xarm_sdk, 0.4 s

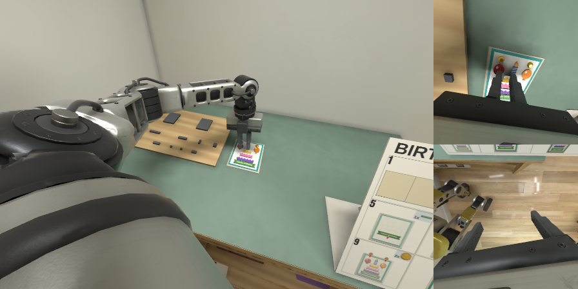R 319 -271 1037, 0 0 -100, 71 -71 0, 100. L 475 350 872, -4 -16 -99, 52 -84 12, 16. Base. Head 49 44. Camera 94 62 1323, 47 55 -69, 75 -66 0
right.set_servo_cartesian([318.8, -270.6, 1036.9, 179.9, -0.2, 45.1])
right.set_gripper_position(771)
left.set_servo_cartesian([474.9, 350.2, 871.9, 173.2, 7.0, 31.0])
left.set_gripper_position(125)
base.move(0.0, 0.0, 0.0)
head.move(49.0, 43.7)

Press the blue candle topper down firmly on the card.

right.set_servo_cartesian([318.8, -270.6, 1037.1, 179.9, -0.2, 45.1])
left.set_servo_cartesian([487.1, 339.6, 882.4, 173.1, 7.0, 31.0])
base.move(-0.1, 0.0, 0.0)
head.move(48.9, 43.7)
